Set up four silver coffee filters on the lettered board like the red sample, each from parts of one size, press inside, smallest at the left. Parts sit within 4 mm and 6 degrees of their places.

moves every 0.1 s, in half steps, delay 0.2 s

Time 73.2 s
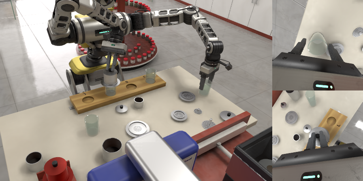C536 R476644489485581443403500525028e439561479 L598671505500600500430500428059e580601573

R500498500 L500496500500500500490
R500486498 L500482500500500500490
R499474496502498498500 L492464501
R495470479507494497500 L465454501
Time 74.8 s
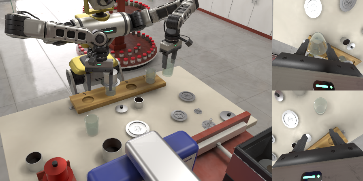C536 R468649448502598480400500490076e396584456 L538642505501600500430501428057e574582569

R484532435518484503500 L389506499e467468440
R485534439518484503500 L393524500e462474433
R486530443516484502500 L399540501e458482429
R489526456512488504500 L413554499e459492427
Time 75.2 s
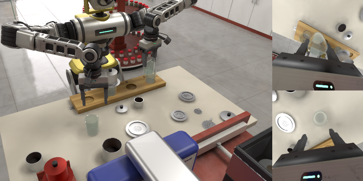C536 R465656435502600493402500480076e394591454 L517644506501600500430501428057e566575556

R493522469508492503500 L429564499e464502432
R496512483504496501500 L460562500e477512450
L486554500e494516471
R500498500500500500500 L498532500
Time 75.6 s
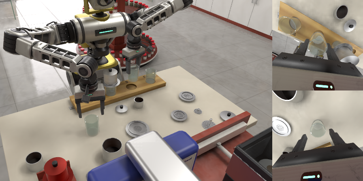C536 R463660428500600500404500473076e395595452 L502658506501600500430501428057e558575542

hold
hold
hold
R502522502 L502512500
R502542500 L502524500
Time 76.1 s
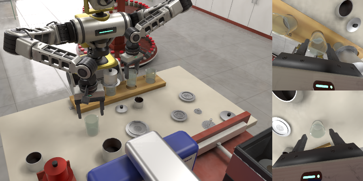C536 R463660428500600500404500473076e395595452 L502660506500600500430500428057e558576540

R500548500 L500528500
R500540500 L498524500
R500526500 L500516500
R500514500 L500508500
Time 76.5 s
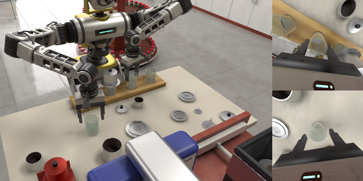C536 R463669428500600500404500473076e396598451 L502666506500600500430500428057e558579537

hold
L500500500
R500500500500500500470
hold
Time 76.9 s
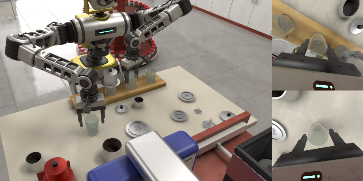C536 R463671428500600500404500473076e396599451 L502667506500600500430500429057e558579537

hold
hold
hold
hold
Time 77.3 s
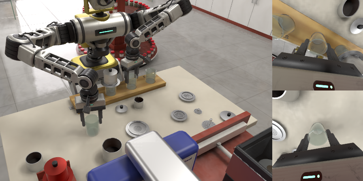C536 R463671428500600500404500473057e396599451 L502667506500600500430500428057e558579537

L500500500500500500514
hold
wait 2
R498494500 L500492500
R498482502 L500474500
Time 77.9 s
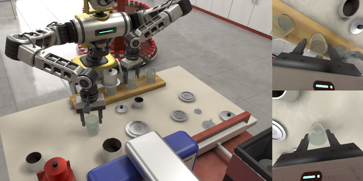C536 R463671428500600500404500473057e396599451 L502667506500600500430500428071e558579537

R498468512e495482505 L509456493
R494458525e486474510 L523442481498498498500
R490458541 L542448464496494497500
R485466558 L561470447497492495500e513496520
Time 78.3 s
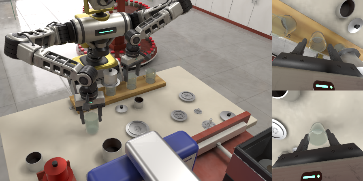C536 R462665431500600500404500473057e394596452 L504658504501600499431500428071e559576542

R484474566 L575492435495490493523e511506508
R481482570 L579508433495490493500e510516500
R481488572 L579522433495490493500e509522491
R481494572 L577530433493488493500e506526485
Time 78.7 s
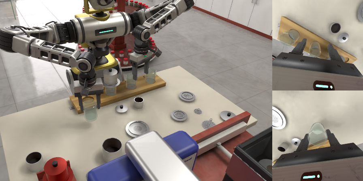C536 R459659443500600500404500473057e388593455 L517655492504600497435500424094e562578544

R481498572 L575534435493490493500e503528480
R481500572 L574536436495490493500e500530476
R483502570 L574538436495490493500e498532471
R484506566 L574542436495490491500
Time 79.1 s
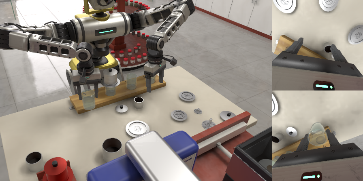C536 R455658459500600500404500473057e383592457 L534661478509599494441500419094e563584540

R485508558 L570542438495492491500
R489508545 L566540441495492493500
R494506527 L558534450495492495500
R496504512 L547526459495494495500
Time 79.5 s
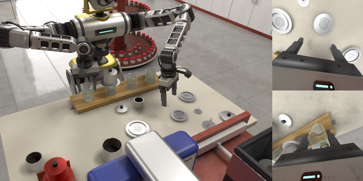C536 R451660472500600500404500473057e382592458 L550670464515599492447501415094e562593533

L529516472497496495500
R500500500 L510506487
hold
hold
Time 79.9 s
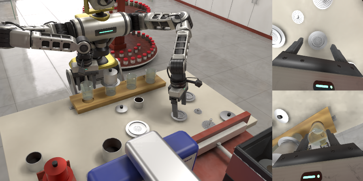C536 R451661475500600500404500473057e382592458 L559675457518598490451500413094e560597529

hold
R500512500 L500516500
R500524500 L500532500
R500526500 L500536500
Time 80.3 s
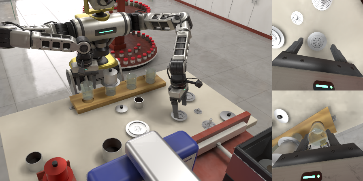C536 R451663475500600500404500473057e382592458 L559677457518598490451500413094e560598529

R500522500 L500528500
R500516500 L500520500
R500508500 L500510500
R500504500 L500504500
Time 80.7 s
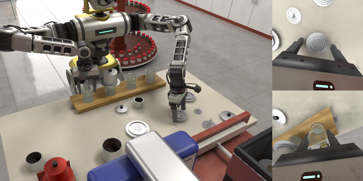C536 R451667475500600500404500473057e383594456 L559682457518598490451500413094e560601528

hold
hold
L500500500500500500470
hold
hold
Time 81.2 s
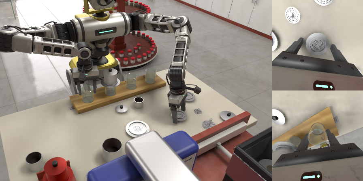C536 R451667475500600500404500473057e383595456 L559683457518598490451500413094e560601528

hold
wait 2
R500500500500500502514
hold
R500502500500500500500
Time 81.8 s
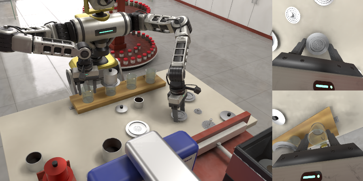C536 R451667475500600500404500473071e383594456 L559683457518598490451500413074e560601528

hold
R500490500 L498492502
R500472500e495482507 L497476504
R505452497e496474512 L494460515500494500500
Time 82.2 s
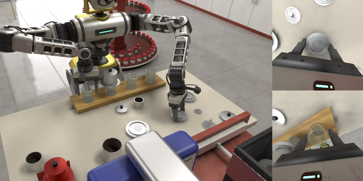C536 R451666475500600500404500473071e383594456 L559681457518598490451500413074e560601528

R513438492498502500500e500472510 L485450534500488500500e506452525
R534444477496504499500e522470501 L476446553500482500500
R561466457494508499500e554472490 L468444564500476500500
R582490442492510499539e575480483 L466450574502474500500
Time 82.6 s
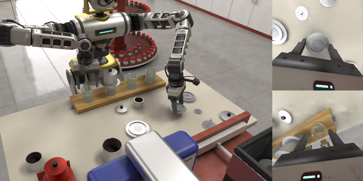C536 R454655472501600498403500475071e385588458 L556672464519598491459500409074e562591534

R586510438492510499500e582492480 L464454579502474502500
R584522440492510499500e582500482 L461458581502472502500
R584530440490510497500e581506486 L461464583502470500500
R582534440490510497500 L461470583502470500500
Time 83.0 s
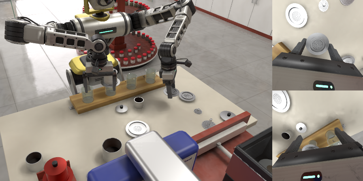C536 R475656458501600492401499483110e402586454 L547660483520598495480499402074e564581545

R582536440490510498500 L459474585502470500500
R582540442490510498500 L456478586502468500500
R579542443490510497500 L456484588500468500500
R575544443490510498500 L458492587500470502500e496476538
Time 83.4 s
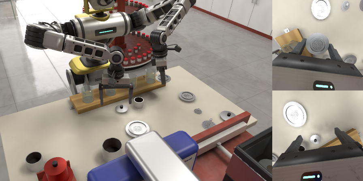C536 R493664445501599486400499491110e421590452 L538655502521598500504500400074e565574554

R571542446492510499500 L461502581502472502500
R562538455492508499500 L465510570502476500500
R548532463494506499500 L471514554502480500500
R532522477 L482512536502486500500
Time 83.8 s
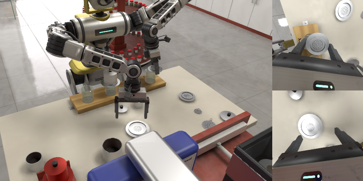C536 R507673434500598481400499498110e437598454 L530656518521598504523499403074e564570561

R514512490
R503504496498500498500
L500500500
R498500500498500500500
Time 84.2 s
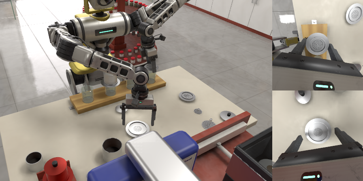C536 R510675432500598480400500499110e442601455 L528657521520598506527500404074e564569561

R500500500
hold
R500508500 L500506500
R500522498 L498514500
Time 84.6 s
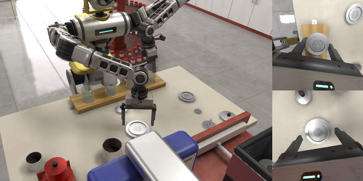C536 R510675432500598479400500499110e442601455 L528657521520598506527500404074e564569561

R500532498 L498520500
R500532500 L498520500
R500524500 L500516500e509518491
R500514500 L500510500e515522496
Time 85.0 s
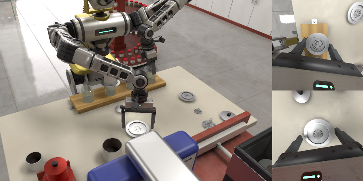C536 R510680432500598479400500499110e442604455 L528660521520598506527500404074e564571559

R500508500
hold
hold
R500500500500500500481 L500502500500500502515
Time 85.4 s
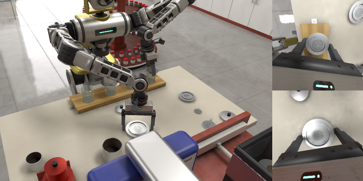C536 R510683432500598479400500499110e443606455 L528662521520598506527500404074e566573558

hold
hold
hold
R500498502500500500490 L500496500
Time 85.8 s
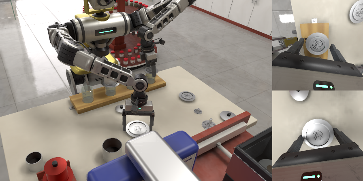C536 R510683432500598479400500499101e443606455 L528662522520598506527500404089e566574558

R498484502500502500490e498484502 L504482499500502500500
R493466505e492472501 L511466494500506500500
R482448513500506500500 L524458486500516500500
R466438523500514500500 L540460478500526498514
R450436535500520500500 L551472471500532498500
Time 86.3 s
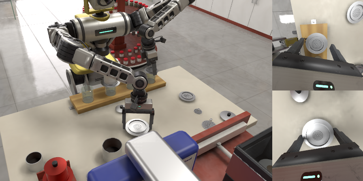C536 R509678433500598479400500500101e440600455 L530657520520598505523500403089e567573563

R437440543502524500500 L557484468500536500500
R430446550502526502500 L560496467500538500500
R425452553502528502500 L560504467500538500500
R423460555502530502500e438456507 L560512467500538500500e522538515
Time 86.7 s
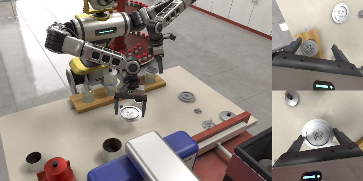C536 R497664441497598479401501516101e428589454 L541651514520598500498500400103e572578570

R421468557502530500500e440460511 L558518466498538498500e521542511
R419476556500530502500 L558524466498538498500e517536509
R416482558500532502500 L558530466500538500500e513528506
R416488558502532500500 L559538469500538500500e514532504
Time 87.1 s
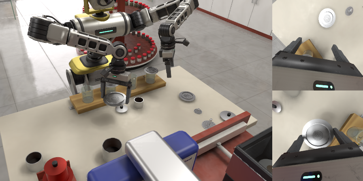C536 R478655455492598480408500540101e414580456 L556655506519598493466500406103e576586573

R416496560502532500500 L557546468500538498500e516546498
R421504557502530502500 L553554468500534498500
R427510552502528502500 L549558471498532500500
R441516542502524502500 L538552477498526500500
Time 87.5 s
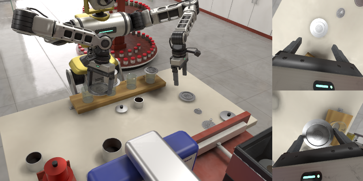C536 R462654466489598482418501558101e401577459 L567664499517598489444501417103e579595572

R457518530500516500500 L529544484500518500500
R477512517500508500500 L516526490500510500500
hold
hold
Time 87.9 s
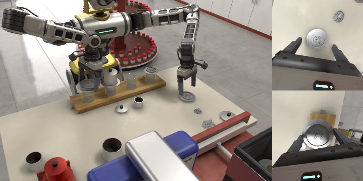C536 R451657474486598485428501569101e395578460 L575675495515598486431500428103e580599570

hold
R500508498 L498516500
R500516498 L500530500
R500520498 L500534500
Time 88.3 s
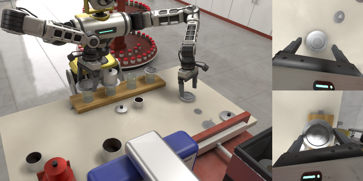C536 R450657474485598485428500570101e395578459 L575675495515598486430500428103e580600570

R500518500 L500528500
R500512500 L500520500e502516498
R500506500e504498501 L500510500e504518503
Re502494502 L500504500
